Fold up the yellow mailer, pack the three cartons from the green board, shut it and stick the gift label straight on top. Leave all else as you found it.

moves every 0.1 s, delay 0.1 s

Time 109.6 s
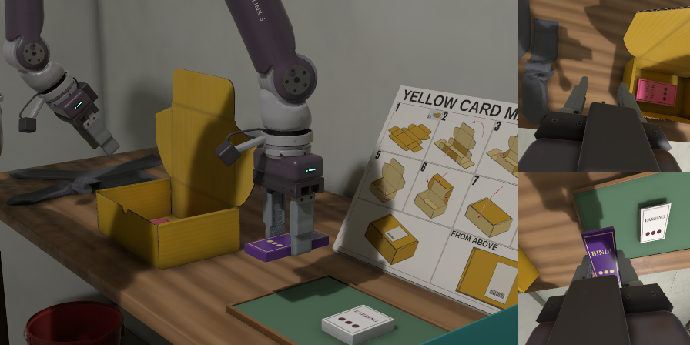C515 R504590509501600500559499419047e470473497 L424580615547581535559501419056e392465590

R457493544
R458493545
R459495546500501501500
R460496547
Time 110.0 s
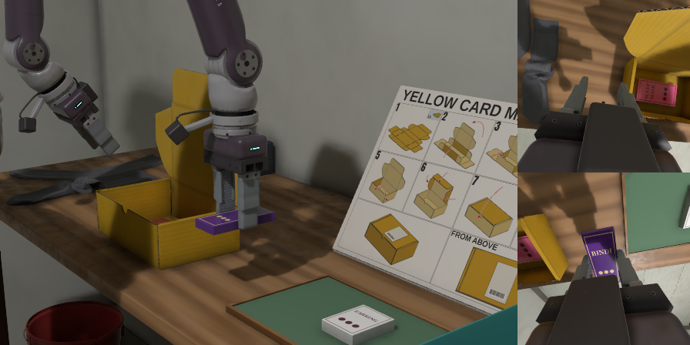C515 R486587528501600500559499419047e460468511 L424580615547581535559501419056e392465590

R463497549501500501500
R466497551
R467499552
R468500552
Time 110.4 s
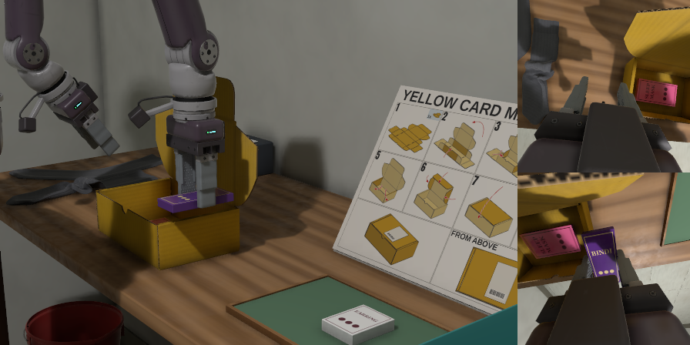C515 R471586549501600499558499419047e448468524 L424580615547581535559501419056e392465590

R469500553
R470500553501501500500
R471502550
R474507545e484520525 Le499500500
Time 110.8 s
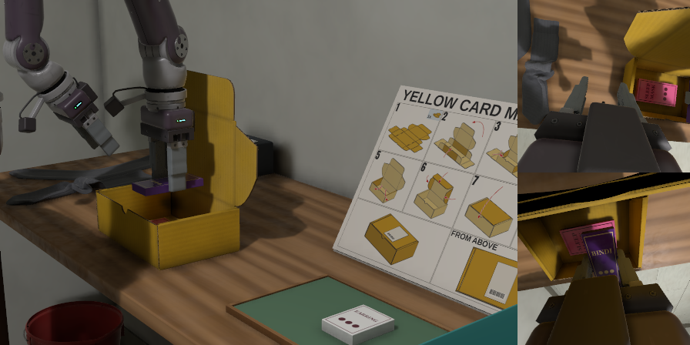C515 R458586572501600499557499418047e438473536 L424580615547581535559501419056e392465590

R485522531
R496537516
R501542505
R500537500
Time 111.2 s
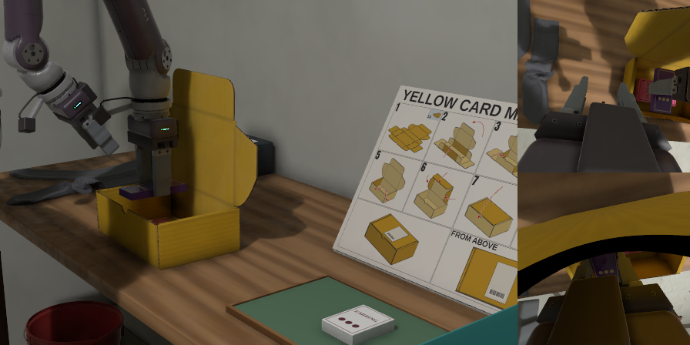C515 R451595586500600499557499418047e434486545 L424580615547581535559501419056e392465589

R499524499
R499512499
R500507499
R500506499
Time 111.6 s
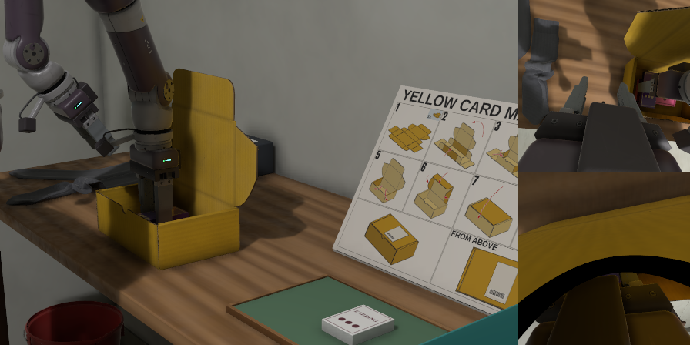C515 R451607586500600500557500418047e435496546 L424580615547581535559501419056e392465589

R500503499
hold
hold
R500502498500500500513
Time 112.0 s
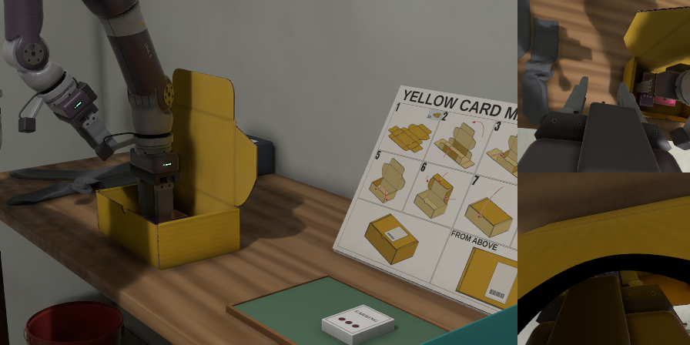C515 R451608587500600500557500418047e435497546 L424580615547581535559501419056e392465589

hold
hold
hold
R500487499
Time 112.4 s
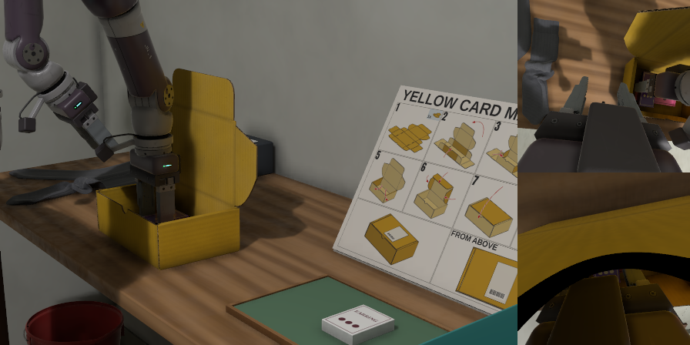C515 R451608586500600500557500418060e435497546 L424580615547581535559501419056e392465589

R500466499
R501453496
R504453490
R511465477499500501506
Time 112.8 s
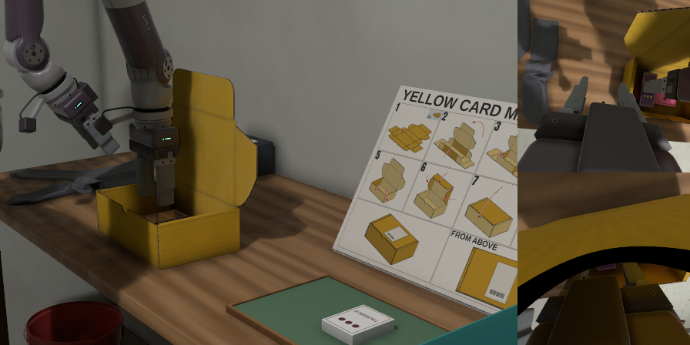C515 R452594585501600501557500418060e434486544 L424580615547581535559501419056e392465589

R520481461
R526492449499499500504
R528495445 L501499498500500500500
R528496444500500500505
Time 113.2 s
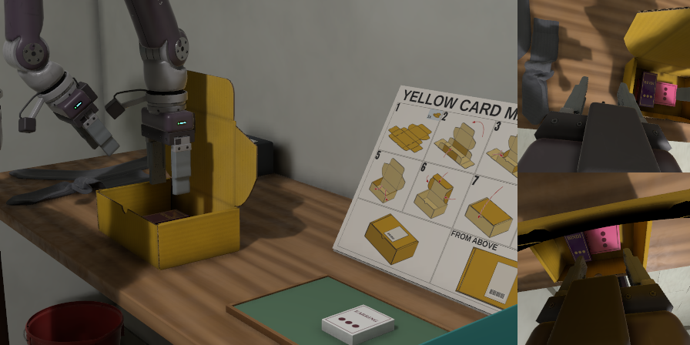C515 R461587568500600500558500419070e440474536 L424580615547581535558501419056e392465589

R528497443 L499499499
R529498444499499500500
R532499446
R535500448499499500503
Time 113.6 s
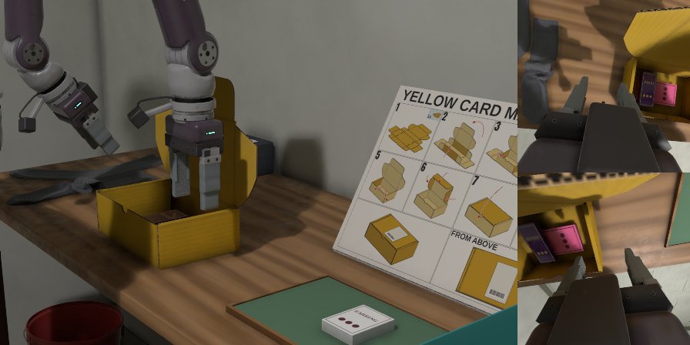C515 R473586545500600501559501419075e450468523 L424580615547581535558501419056e392465590

R538502450
R540503452
R541504454
R543504454
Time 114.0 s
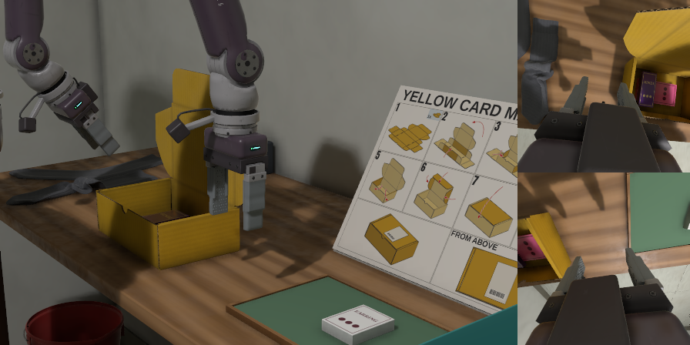C515 R490587525499600501559501419078e462468510 L424580615547581535558501419056e392465590

R543504454
R543505455499499499500
R543505455
R543504455
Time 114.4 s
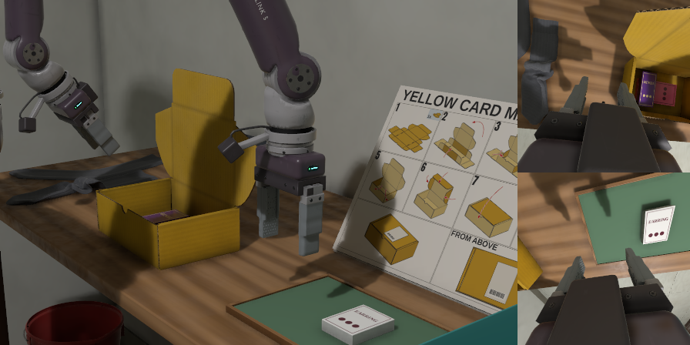C515 R509590506499600501560501420078e472474496 L424580615547581535558501419056e392465590

R542504455
R536510461
R525521472
R513521485
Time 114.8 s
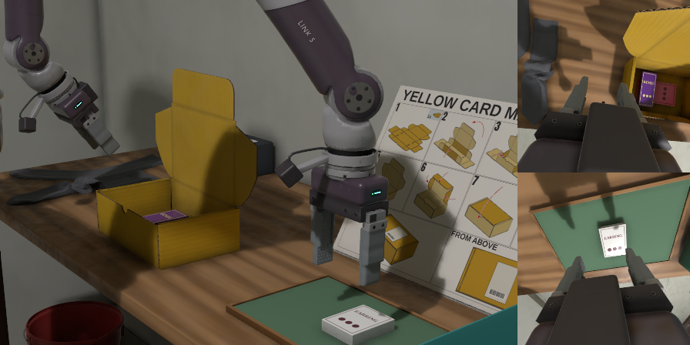C515 R526594489499600500560501420078e480483484 L424580615547581535558501419056e392465590

R505510494
hold
hold
hold
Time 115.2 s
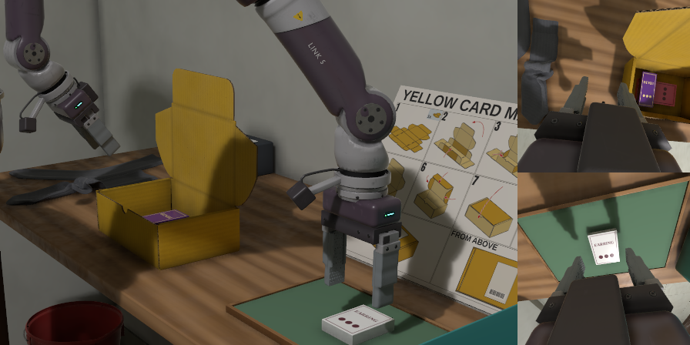C515 R528598486500600500560500420078e482490482 L424580615547581535558501419056e392465589

R500509499
R501518499
R500521499500501500500
R499520500
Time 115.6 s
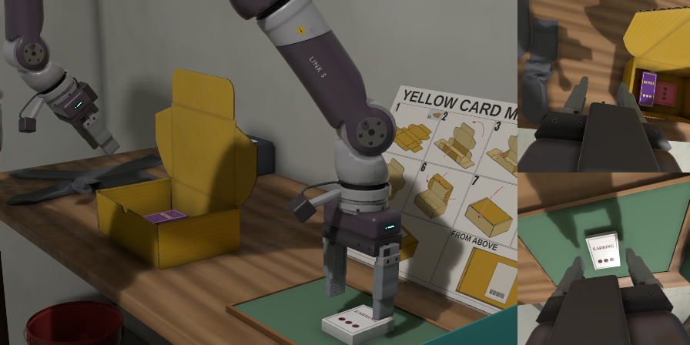C515 R529603486499600500560500420078e483493482 L424580615547581535558501419056e392465589

R499516500
R499511500
R499505500
hold
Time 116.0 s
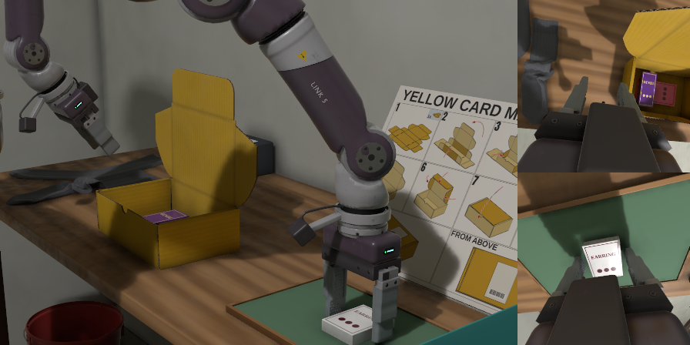C515 R529610486499600500559500419078e484500482 L424580615547581535559501419056e392465589

hold
R499498500500500499468
hold
hold
hold
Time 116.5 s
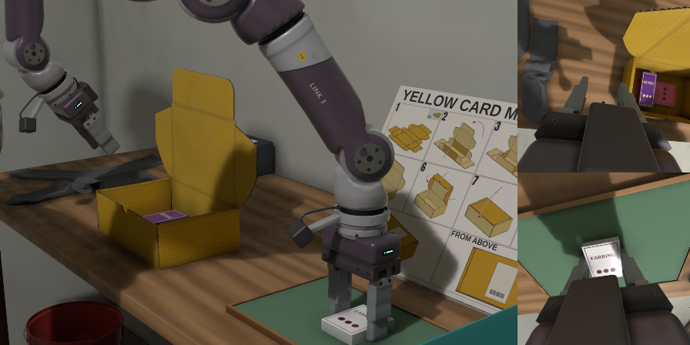C515 R529610486500600500559500419057e484500482 L424580615547581535559501419056e392465589

hold
hold
R499480500
R497462502
R489460510
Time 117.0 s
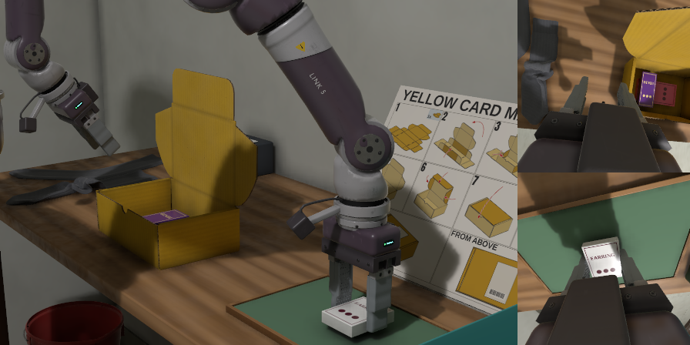C515 R529605486501600500559499419056e483497482 L424580615547581535559501419056e392465589

R479469520
R469479531
R462487538
R458490542
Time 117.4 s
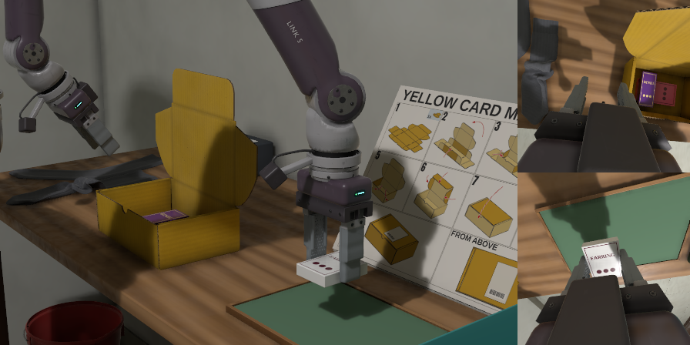C515 R519593496501600499559499419056e479482487 L424580615547581535559501419056e392465589

R457491543
R456491543501501501500
R456491543
R456491543
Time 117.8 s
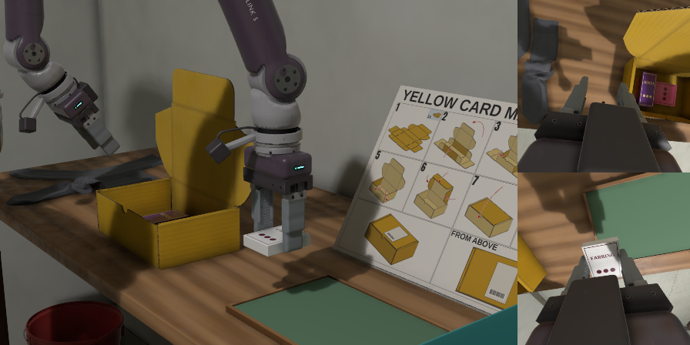C515 R501590514501600500558499419056e470473499 L424580615547581535559501419056e392465589

R457492542
R458492543
R459493544
R461495546500500501500
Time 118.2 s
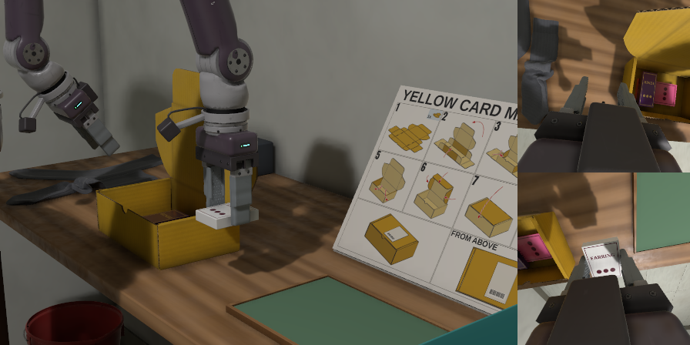C515 R483587532501600500558499419056e459468512 L424580615547581535559501419056e392465589

R464497549
R468498551501501501500
R470500551
R472503550
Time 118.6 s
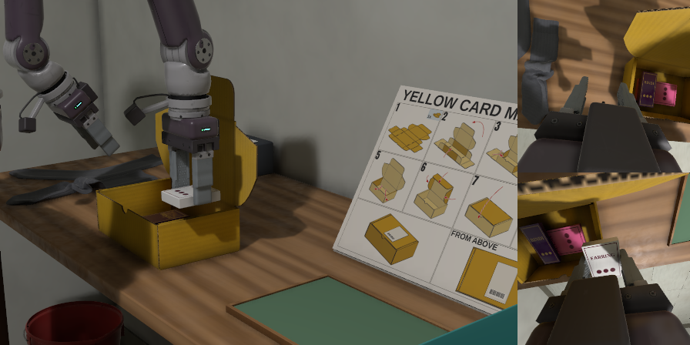C515 R468586554500600499557499418056e448468525 L424580615547581535559501419056e392465589

R476508545
R486522531501500500500
R496536515
R501540505
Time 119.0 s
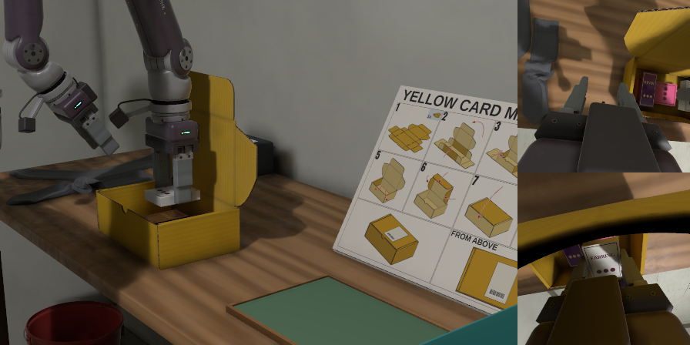C515 R461593570500600499557499418056e441477536 L424580615547581535559501419056e392465589

R501537500
R500524498
R499512498
R499507499
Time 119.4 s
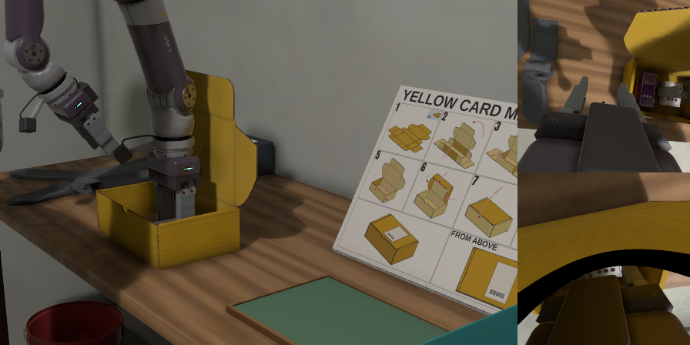C515 R461606571500600500557500418056e443490539 L424580615547581535559501419056e392465589

R499506499
hold
R500502499
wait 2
R500502499500500500512
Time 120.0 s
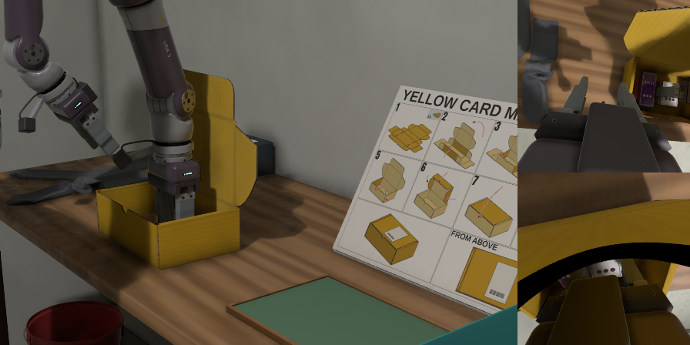C515 R461608571500600500557500418056e443492540 L424580615547581535559501419056e392465590

hold
hold
hold
R499488499
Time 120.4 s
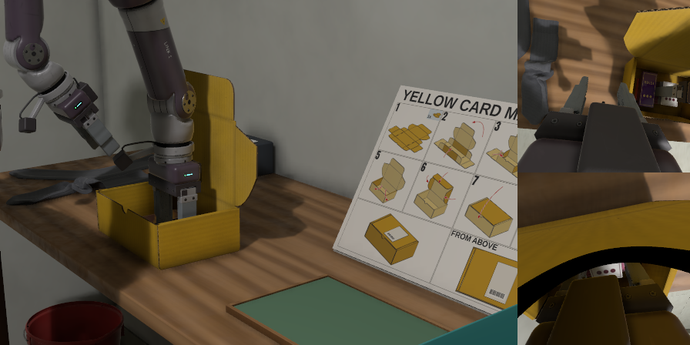C515 R461608571500600500557500418068e443492540 L424580615547581535559501419056e392465590

R499466499
R500451497500500500497
R501449493
R504454483499500500489
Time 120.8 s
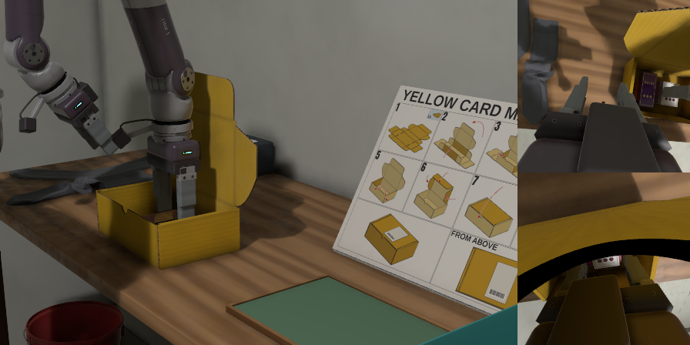C515 R461596570500600500557500418065e442481537 L424580615547581535558501419056e392465590

R507460471
R508465462500500500489
R509467458
R507474466
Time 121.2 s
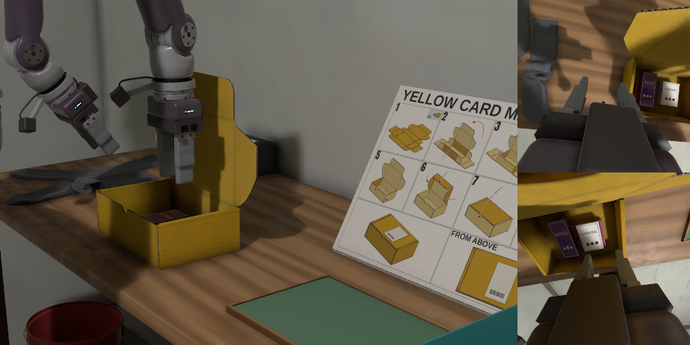C515 R464579560501600501557500418043e442464527 L424580615547581535558501419056e392465590

R503488483
hold
hold
R499499499
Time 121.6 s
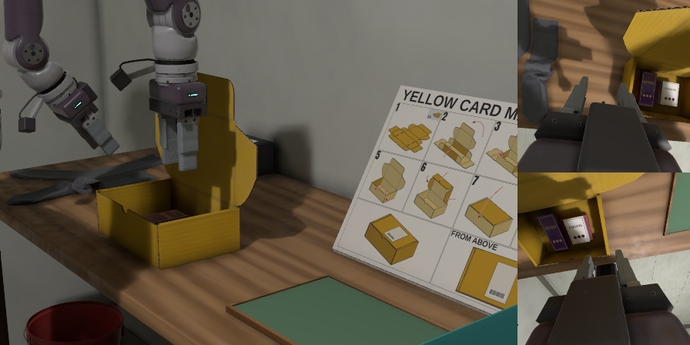C515 R466573551500600501557500418043e442458521 L424580615547581535559501419056e392465590

R498500499
R497504502502500499500
R495510507507500497500
R494516512511500495500
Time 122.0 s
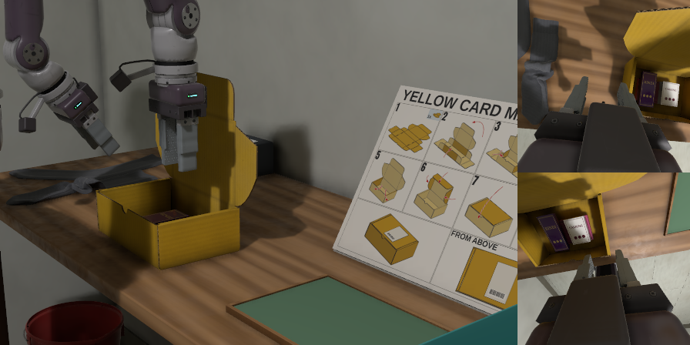C515 R465573552501600501557501418043e442458521 L424580615547581535558501419056e392465589

R494520514514500491500
R497520511515501487500
R500517504514501484500
R504513497512501482500e492515504 Le501500500
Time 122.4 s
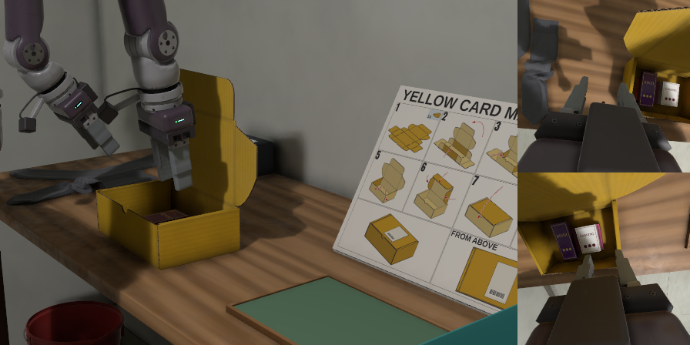C515 R463582557513597520558509419043e440462524 L424580615547581535559501419056e392465589

R508508491509502480500e490516500 Le502500500
R508502486506502481500
R508498485504501484500
R506498489502501490500
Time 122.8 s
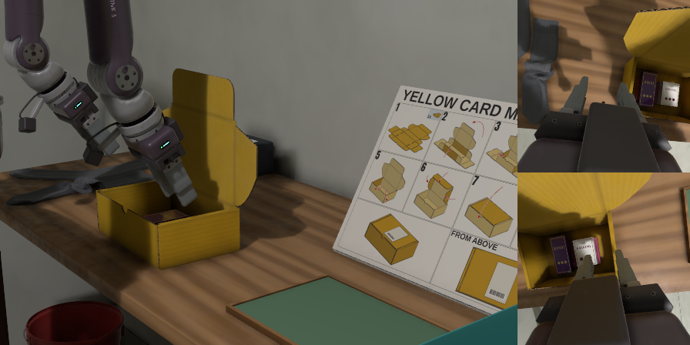C515 R466586554539587532558504418043e437468525 L424580615547581535559501419056e392465590

R502499494501501495500
hold
R500499499
hold
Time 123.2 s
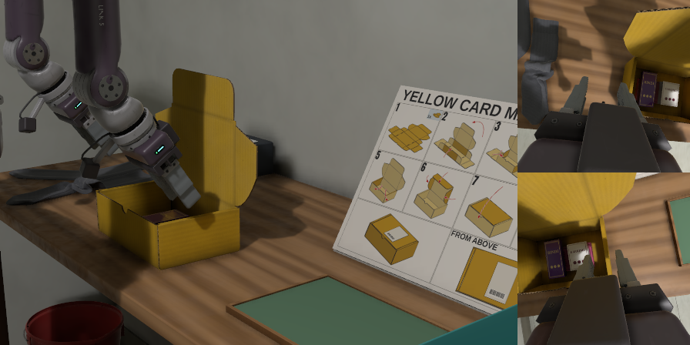C515 R468586551547582533557500418043e436470525 L424580615547581535559501419056e392465590

hold
hold
L503484502500515497496
L507468505500529495491
L505462506500534494500
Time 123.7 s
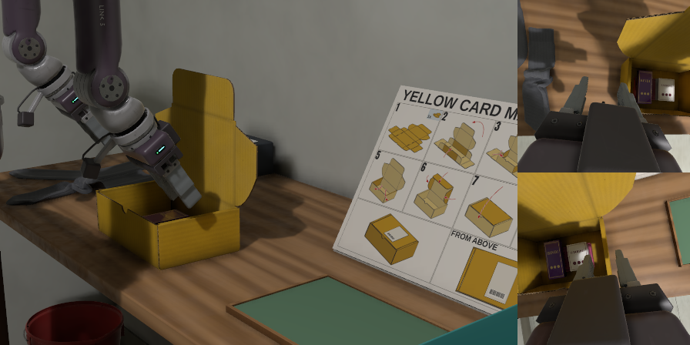C515 R468586551547582533557500418043e436470525 L425576616554579528546499411047e389463591

L504462505500536494497
L507463504500536494500
L512465501500535495500
L519466498500535496500
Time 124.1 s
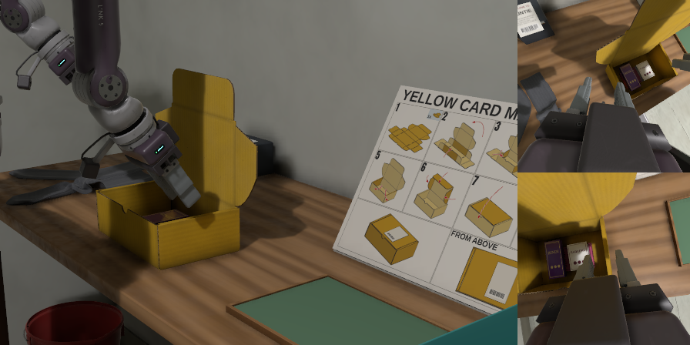C515 R468585552547582533557500418043e436470525 L429560618567574496496498400044e378453598

L526466495500536497500
L533466492499536498500
L537467491499536499500
L538467491500536499500
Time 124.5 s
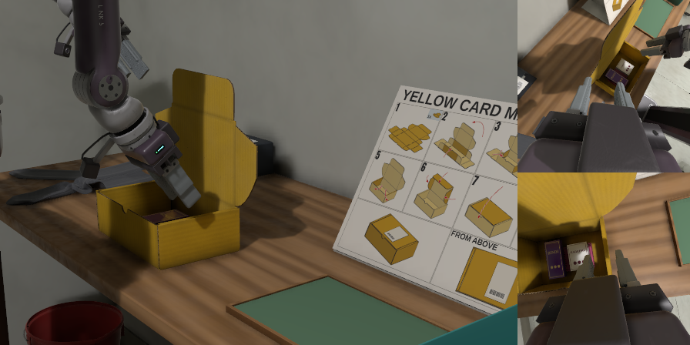C515 R468585552547582533557500418043e436470525 L442545616558571461445499416044e381452600

R500501499 L536471491500533499500
R501510499 L526489487499521499500
R503519500 L516509483
R503523500 L512517481
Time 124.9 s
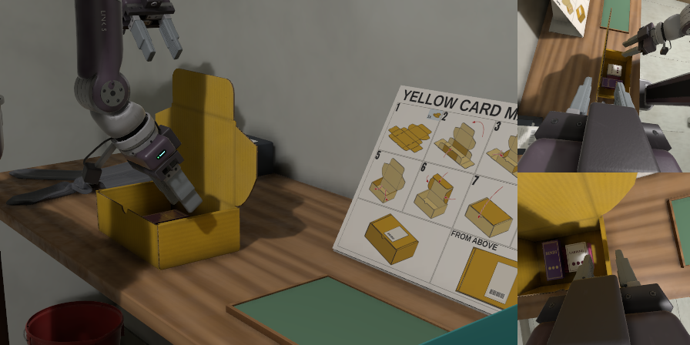C515 R468589552547582533557500418043e437472526 L455538612540571442418499443044e393460601

R502523499499500500500 L511518481
R503523499 L511519481
R504521500500500500460 L510518483500500499460
R502513500501500500460 L506511489500500500460
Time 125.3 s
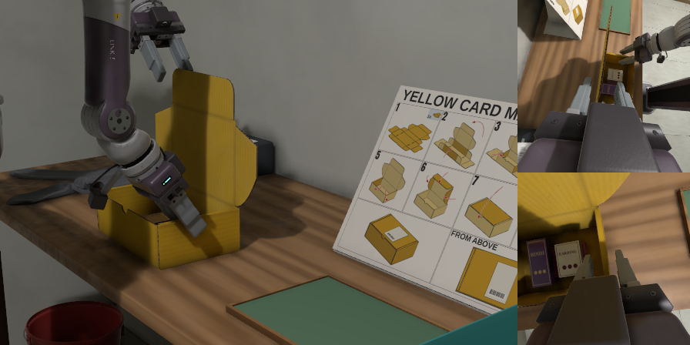C515 R470599552547582532557499418040e440482530 L460546605540570441418500443044e398463600

R500504499500500500475 L501503496501500500468
R499501499
R499501499500500500500
hold
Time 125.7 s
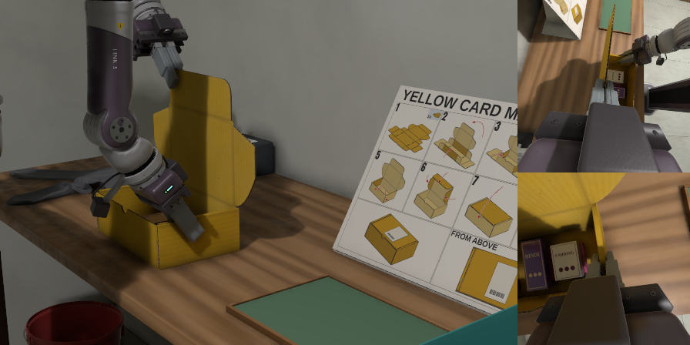C515 R471601553547582532557500418013e441485530 L461548603540570442418500443006e400464599

L500499499500500500500
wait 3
L500499499
hold
hold
L497499496506500489500
L494499493513500479500
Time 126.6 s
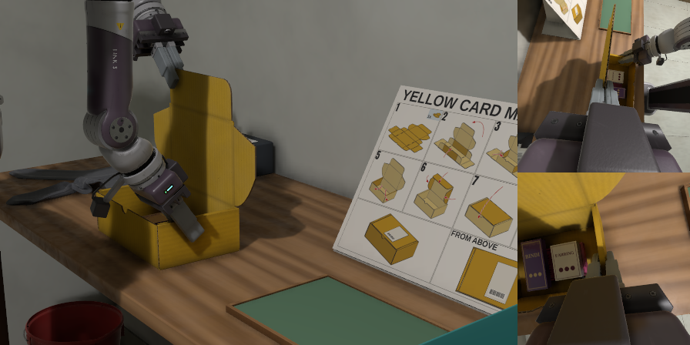C515 R471601553547582532557500418013e440485530 L461548603542570442418502444006e400464599

L491501492516500476500
L491503493516500477500
L493504494516500477500
L494505494517500476500
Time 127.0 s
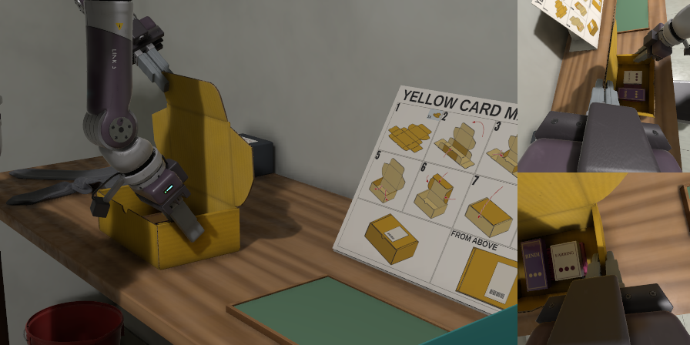C515 R471601553547582532556500417013e440485530 L457549601565563458426543449006e393457596

L495507494517499476500
L496508494516499476500
L497509494516500477500
L498510494516500477500
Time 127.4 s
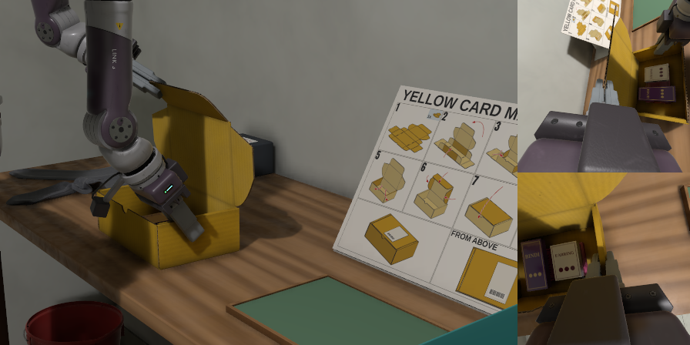C515 R470601553547582532556500417013e440485530 L454551599586544473449578464006e389460596

L498511495516500476500
L499511495515500476500
L500510496515500476500
L500510496515500476500
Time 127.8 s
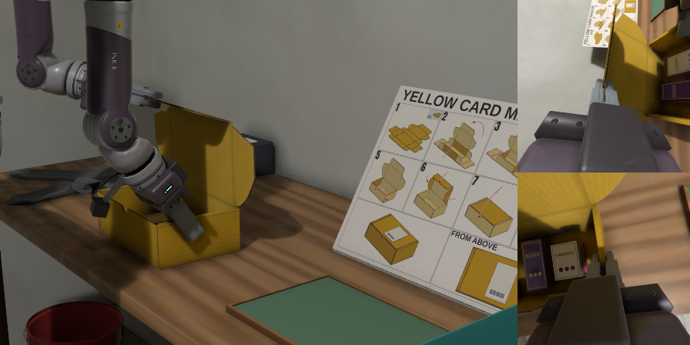C515 R471601553548582532556500417013e440485530 L453555598596518481479597486006e391475602

L500511496515500475500
L501511497516500475500
L502510498516500476500
L502509498514500478500
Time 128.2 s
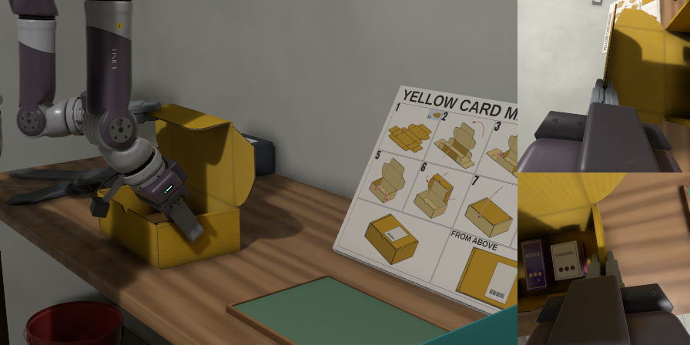C515 R470601552548582532556500417013e440485530 L453560598597487481515598511006e393497606

L501506497508500486500
hold
L500500497500501499500
hold
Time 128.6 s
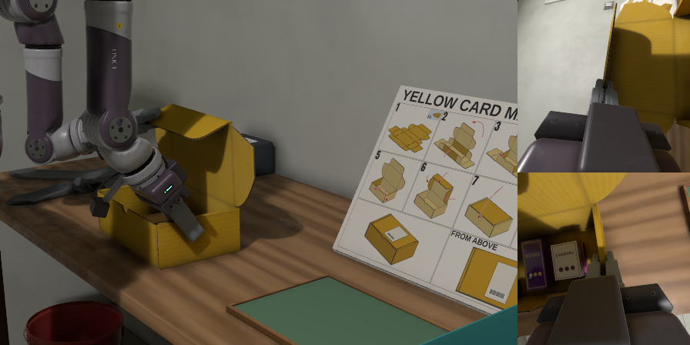C515 R470601552548582532556500417013e440485530 L453562598594474480531593521006e395509606

hold
L501495497493501511500
L500490496485501522500
L500488496482501525500
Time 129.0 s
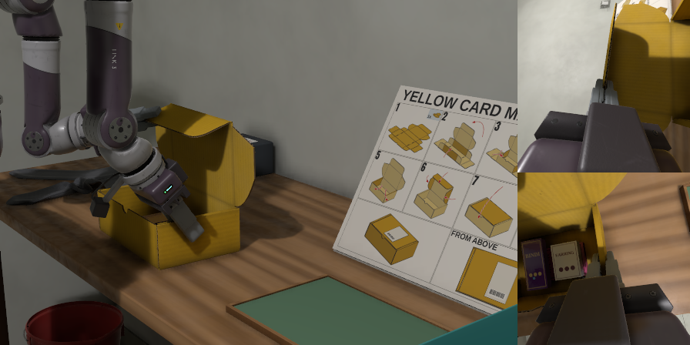C515 R470601552548582532556500417013e440485530 L453561598597483482520597515006e394506606

L501488497482502526500
L502488498483502526500
L503488499483501526500
L504488500482501526500
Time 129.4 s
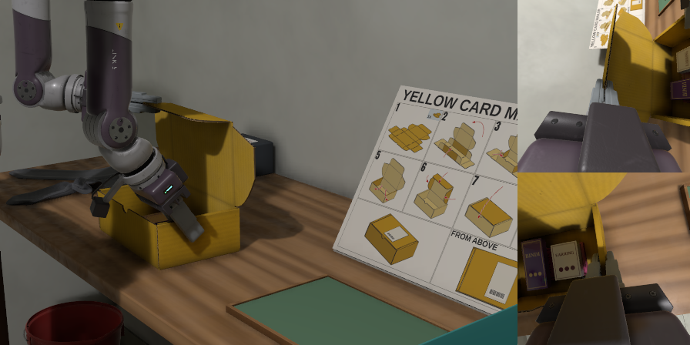C515 R470601552547582532556500417013e441485530 L452556598597515482482598488006e392482603

R499501499500499500527 L504489500483501524522
L503493500490500516500
hold
hold
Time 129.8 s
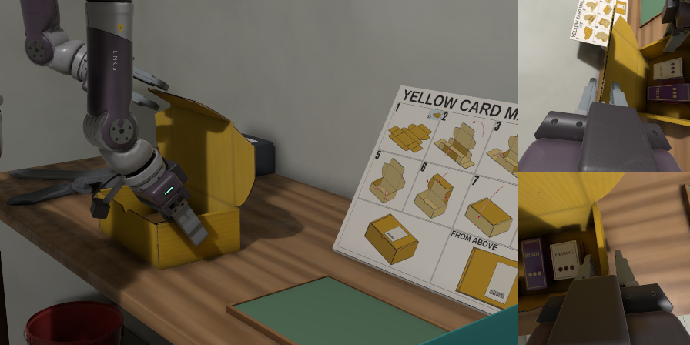C515 R471602552547582532557500418040e441486530 L454553598590537477457585469028e390466598

R499495499 L497497500500501500507
R497477498500499499500 L483490505499501501500
R497459496500498499500 L470485511497500504504
R501457492501492499503 L472488517494500509500
